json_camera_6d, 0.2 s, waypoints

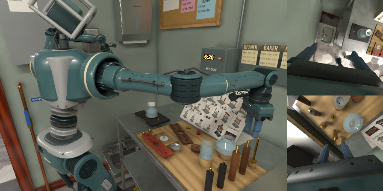R 409 134 652, 3 94 34, 2 -34 94, 39. L -232 -217 1284, 32 86 39, 50 20 -84, 110. Base. Camera 566, -2 -94 -33
{"right": {"position": [0.409, 0.134, 0.652], "rotation": [-0.999, 0.017, 0.028, 0.020, -0.344, 0.939], "gripper": 0.039}, "left": {"position": [-0.232, -0.217, 1.284], "rotation": [0.804, -0.463, 0.372, 0.502, 0.195, -0.842], "gripper": 0.110}, "base": [0.000, 0.000, 0.000]}

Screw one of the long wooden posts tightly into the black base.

{"right": {"position": [0.408, 0.144, 0.656], "rotation": [-1.000, 0.022, 0.021, 0.012, -0.336, 0.942], "gripper": 0.039}, "left": {"position": [-0.231, -0.217, 1.284], "rotation": [0.804, -0.463, 0.372, 0.502, 0.195, -0.842], "gripper": 0.110}, "base": [0.000, 0.000, 0.000]}
